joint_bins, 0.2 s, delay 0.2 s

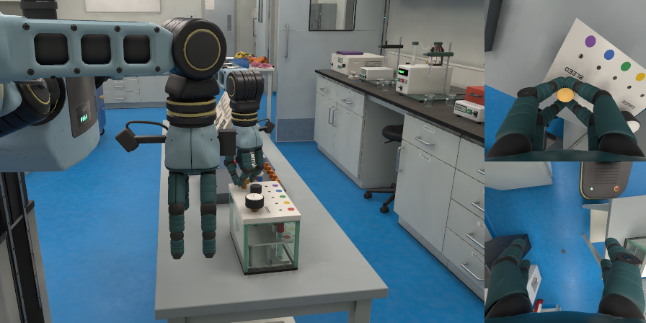R joints 22 109 -14 123 -70 88 117, 349 -384 279, 0 0 -100, 0 100 0, 112, tips 19 -66 131, 19 66 131, -19 66 131, -19 -66 131. L joints 89 33 -95 103 88 -85 -164, 446 85 161, -1 0 -100, 59 -81 0, 0, tips 19 5 130, 19 -6 130, -19 -4 131, -19 7 131. Torso joints 728. Base. Camera 375 -918 540, 6 95 -32, 100 -7 0

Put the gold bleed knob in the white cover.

128 128 128 128 128 128 128 255 128 128 128 128 128 128 128 128 128 128 128 128 128 128 128 128 128 128 128 30 129 132 129 128 122 129 128 122 129 128 134 129 128 128 128 128
